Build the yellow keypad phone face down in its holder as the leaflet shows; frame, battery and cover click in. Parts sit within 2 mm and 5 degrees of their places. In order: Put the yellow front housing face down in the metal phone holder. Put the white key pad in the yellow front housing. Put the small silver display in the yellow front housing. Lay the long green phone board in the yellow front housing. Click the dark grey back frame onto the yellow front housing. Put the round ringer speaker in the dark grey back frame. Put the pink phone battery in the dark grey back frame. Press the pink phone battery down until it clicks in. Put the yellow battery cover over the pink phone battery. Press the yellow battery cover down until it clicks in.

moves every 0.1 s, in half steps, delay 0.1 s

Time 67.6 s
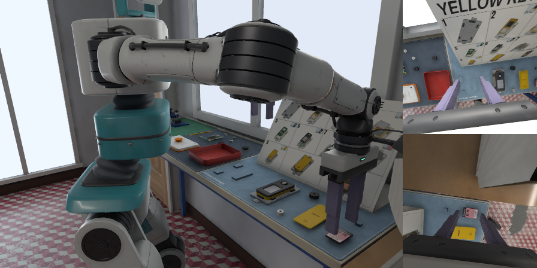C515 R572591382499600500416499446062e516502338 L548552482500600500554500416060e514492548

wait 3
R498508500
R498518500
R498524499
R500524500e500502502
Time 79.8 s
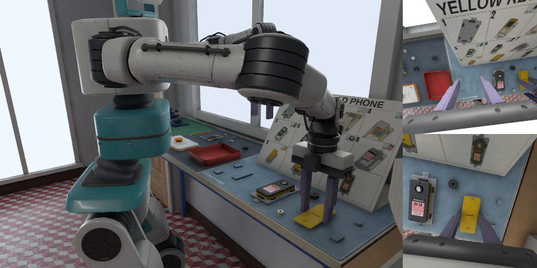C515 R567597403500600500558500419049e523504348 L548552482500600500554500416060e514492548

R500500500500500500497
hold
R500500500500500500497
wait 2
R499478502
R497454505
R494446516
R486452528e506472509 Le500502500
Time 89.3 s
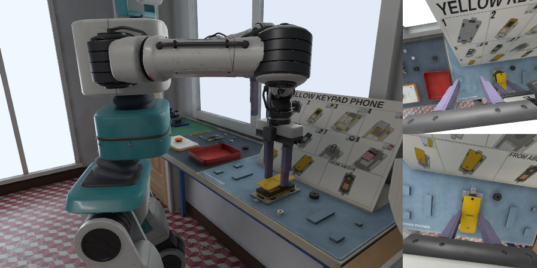C515 R550589435500600500554500416049e531501366 L548552482500600500554500416060e514493548

R500510500497500505500
R500512500497500505500
R500512500
R500512500
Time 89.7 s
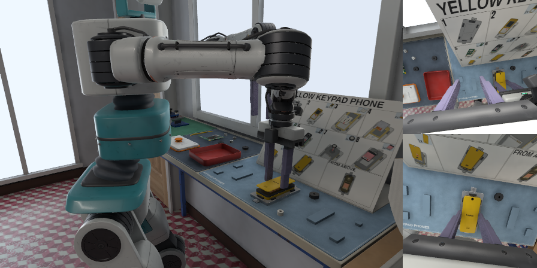C515 R550592435496600498554500416049e532502368 L548552482500600500554500416060e514493548

R500508500
R500504500
R500502500
R500502500500500500508
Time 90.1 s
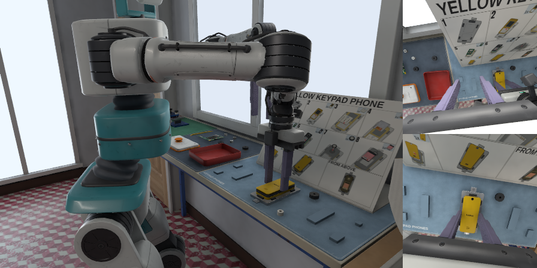C515 R550593435497600498554500416049e532503368 L548552482500600500554500416060e514493548

hold
hold
hold
hold
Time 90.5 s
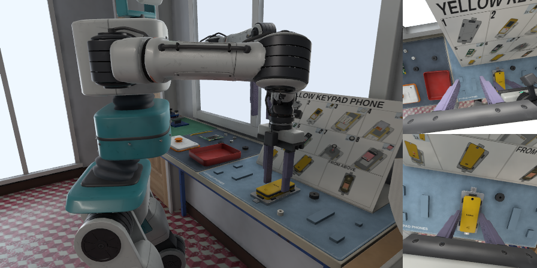C515 R550593435496600498554500416057e532503369 L548552482500600500554500416060e514493548

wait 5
R500490500503500495500
R500484500504500493500
R500488498
R502498500
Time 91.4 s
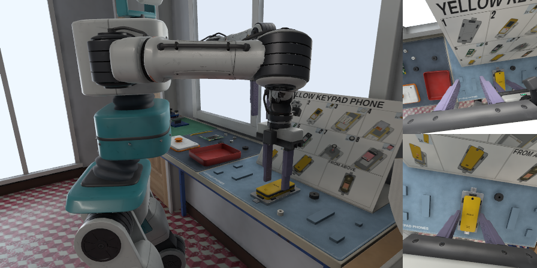C515 R550592435499600499554500416057e531502367 L548552482500600500554500416060e514493548

hold
hold
hold
R500500500500500500463
hold
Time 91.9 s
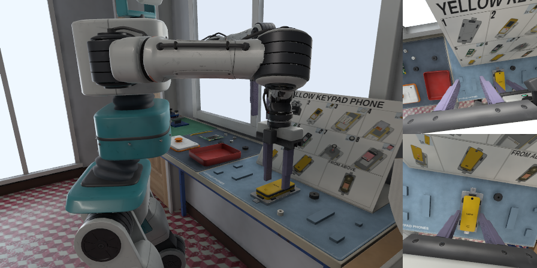C515 R551591435500600500554500416057e531502366 L548552482500600500554500416060e514493548

hold
hold
hold
hold
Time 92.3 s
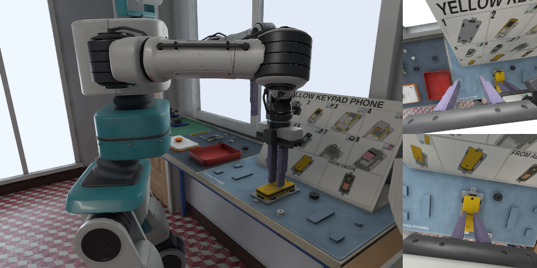C515 R551591435500600500554500416020e531502366 L548552482500600500554500416060e514493548

R500504500
R500508500
R500514500
R500516500
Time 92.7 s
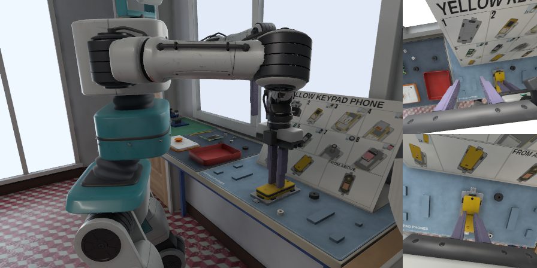C515 R551592435500600500554500416020e531502367 L548552482500600500554500416060e514493548

R498518500
R498526499
R498530499
hold
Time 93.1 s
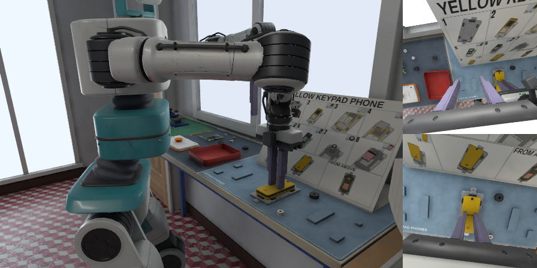C515 R551593435500600500554500416020e531503367 L548551482500600500554500416060e514493548

hold
R497492497
R490454494500500500540
R472422486502502500540
R448414473500502500540
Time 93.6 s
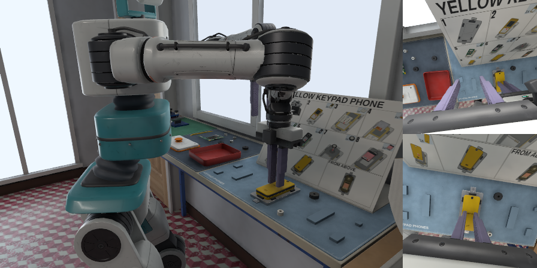C515 R550589435500600500554500416020e531501365 L549552482500600500554500416060e514493548

R436416464500500500540e476446452
R429420459498502500540
R424422458499502502536
R427422460
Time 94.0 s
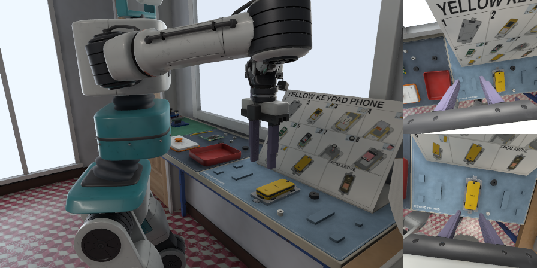C515 R537570428501600500553499415060e526490354 L548552482500600500554500416060e514493548

R433430462
R441442469499502502500
R455460476
R472474484
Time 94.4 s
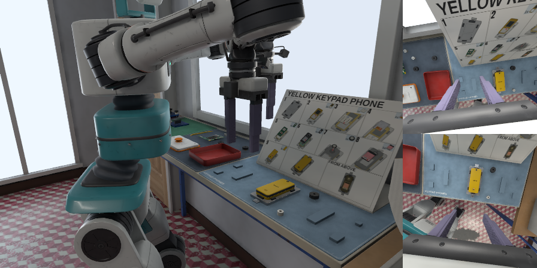C515 R522555420501600500553500415080e519483345 L548552482500600500554500416060e514493548

R486488491
hold
R500500500500500500500
hold
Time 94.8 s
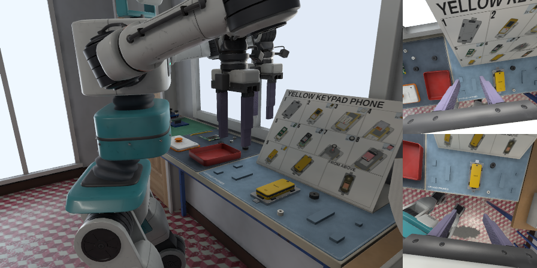C515 R518552418500600500552500415080e516481343 L548552482500600500554500416060e514493548

hold
hold
hold
hold
